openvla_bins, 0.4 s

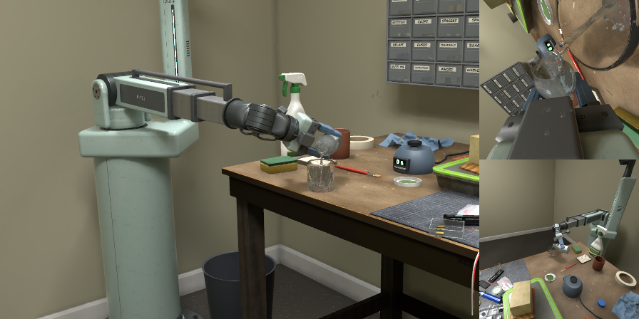R 243 -41 1550, 86 28 42, -42 85 30, 57. Camera 421, -4 -97 -23

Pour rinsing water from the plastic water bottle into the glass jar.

128 126 128 134 128 126 143
